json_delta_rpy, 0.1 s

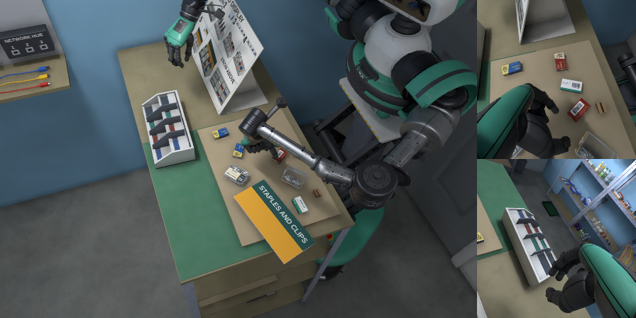R 570 -320 1049, 1 1 -100, 85 53 1, 17, tips 15 31 124, 23 63 125, 7 63 125, -10 40 66, -21 38 59. L 401 48 948, -43 33 -84, -16 89 43, 26, tips 15 -18 124, 15 -75 125, 6 -44 74, -10 -40 66, -21 -39 60. Base. Camera 756 674 1926, -21 -53 -82, -94 34 3

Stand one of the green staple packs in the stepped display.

{"right": {"grip": 0.19}, "left": {"position": {"x": -4.0, "y": -11.4, "z": 0.0}, "rotation": {"roll": -2.9, "pitch": 1.7, "yaw": -4.5}}}
